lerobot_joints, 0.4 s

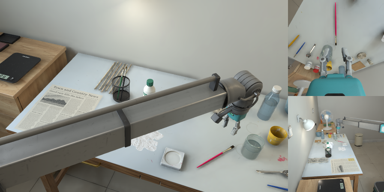R joints 46 266 266 0 -90 -9, 750 -733 163, 1 0 -100, 60 80 0, 30. Torso joints 608. Camera 90 -616 843, 71 21 -68, 32 -95 3
{"j1.pos": 46.4, "j2.pos": 266.3, "j3.pos": 266.3, "j4.pos": 0.3, "j5.pos": -89.8, "j6.pos": -9.3, "grip.pos": 43, "t1.pos": 608.1}

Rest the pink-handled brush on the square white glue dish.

{"j1.pos": 46.6, "j2.pos": 266.3, "j3.pos": 266.3, "j4.pos": 0.1, "j5.pos": -89.8, "j6.pos": -7.6, "grip.pos": 43, "t1.pos": 608.1}
